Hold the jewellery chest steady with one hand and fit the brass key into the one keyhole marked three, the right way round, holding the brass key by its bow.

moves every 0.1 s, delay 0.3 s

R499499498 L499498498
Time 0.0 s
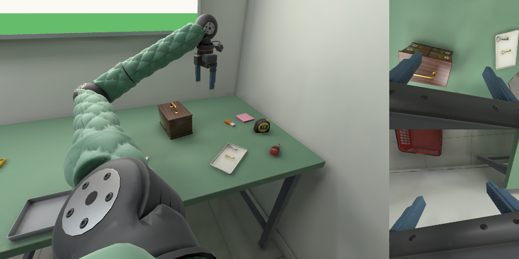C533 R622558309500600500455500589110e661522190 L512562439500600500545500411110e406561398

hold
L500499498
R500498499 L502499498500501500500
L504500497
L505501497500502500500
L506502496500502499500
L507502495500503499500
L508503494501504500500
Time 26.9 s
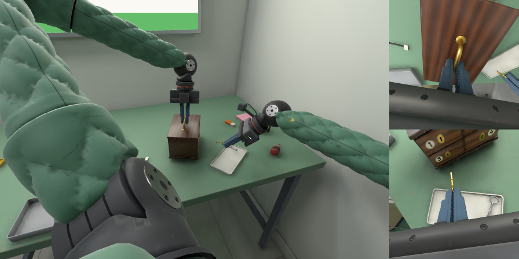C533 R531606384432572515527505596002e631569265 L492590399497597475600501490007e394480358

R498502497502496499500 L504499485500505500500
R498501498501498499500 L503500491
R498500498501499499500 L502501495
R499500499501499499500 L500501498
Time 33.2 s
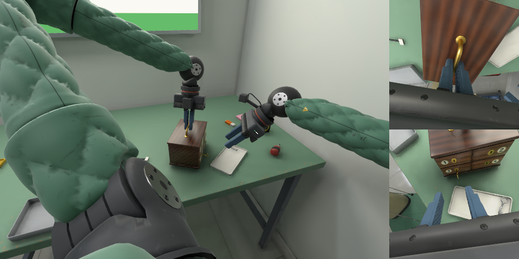C533 R530590371435575513519500598040e636559260 L495590391494596474598500479007e394481359

L481496549501481500500
L480496551501480500500
L480496551501480500500
L481496550500481500500
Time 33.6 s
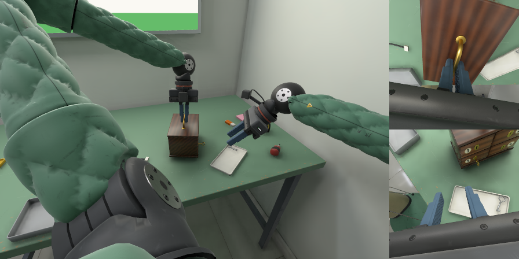C533 R531588371435575513519500598040e637558259 L490590406499596474600501500007e394481358

L484497540500485500500
L488496530501488500500e509506514
L491496523501491500500e509505513
L492495519500492500500
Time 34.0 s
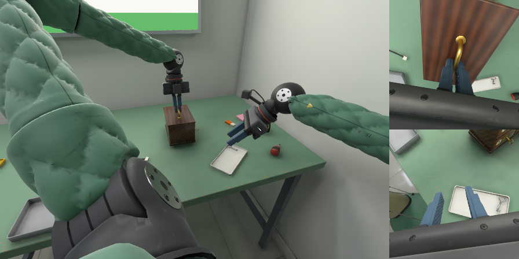C533 R531588371435575512519500598040e637558259 L482590428507596474596500528007e395483360

L493498516500493500500
L494499513501495500500
L497501507
L499500501500499500500
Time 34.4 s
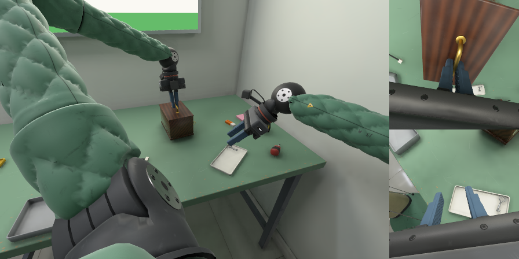C533 R531588371435575513519500598040e637558259 L478590438510596476591500541007e396483363

L500500499
hold
hold
hold
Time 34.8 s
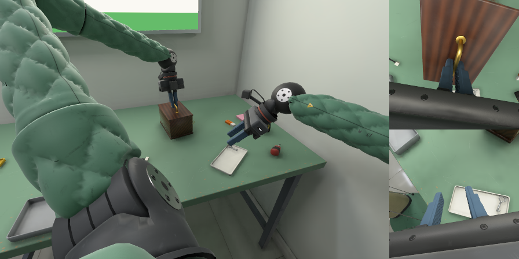C533 R531588371435575512519500598040e637558258 L478592440511597476590500544007e397484364

L499499498500500500540
L499499498500500500540
L499499498500500500540
L500499499500500500530
hold
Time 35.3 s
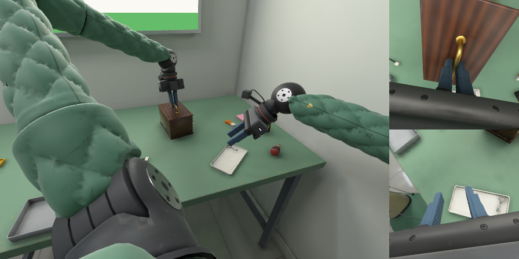C533 R531588371435575512519500598040e637558259 L477592441511596476590500544019e397485365

hold
hold
hold
L498492500
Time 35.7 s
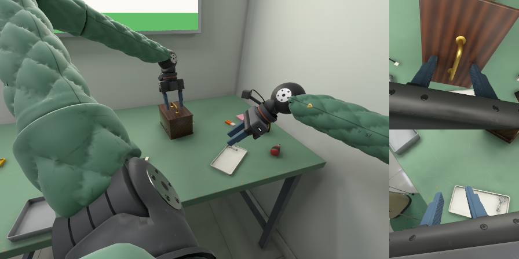C533 R531588371435575512519500598040e637558259 L478592441511596476590500544060e397485365

L497483502
L496470505
L495457509
L495454510e505494499
L495459508
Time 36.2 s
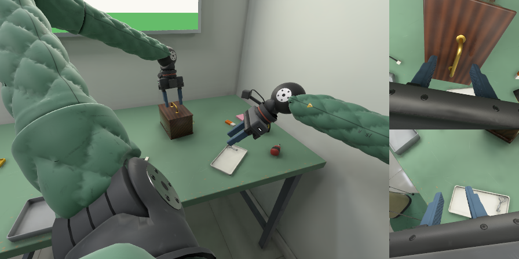C533 R531588371435575512519500598040e637558259 L477588442511596476590501544060e397484364

L497470505
L498480503
L498490501
hold
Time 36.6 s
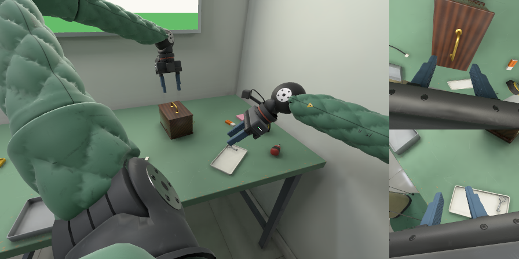C533 R531588371435575513519500598040e637558259 L475571446511596476590500544060e397480361

hold
hold
hold
hold
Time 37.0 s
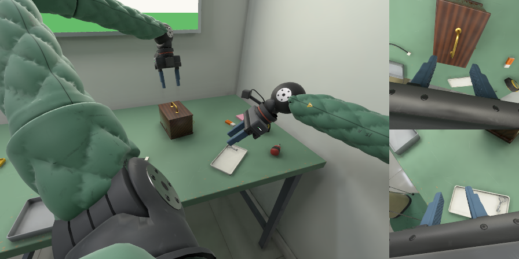C533 R531588371435575512519500598040e637558259 L475568447511596476590500544060e397480360

hold
hold
hold
hold
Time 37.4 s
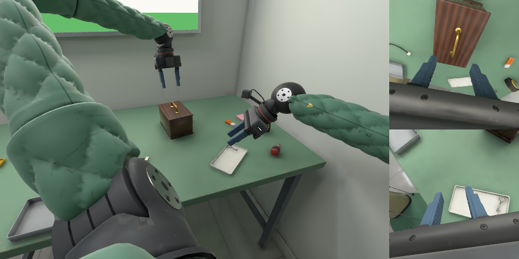C533 R531588371435575512519500598040e637558259 L475568447511596476590500544060e397479360

hold
hold
hold
hold
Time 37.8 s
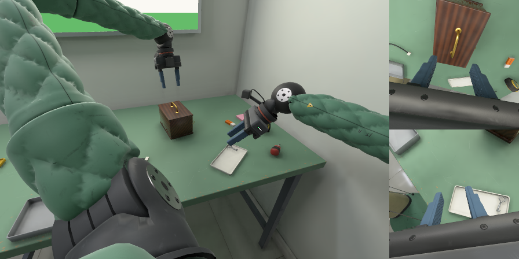C533 R531588371435575512519500598040e637558259 L475568447511596476590500544060e397480360

done
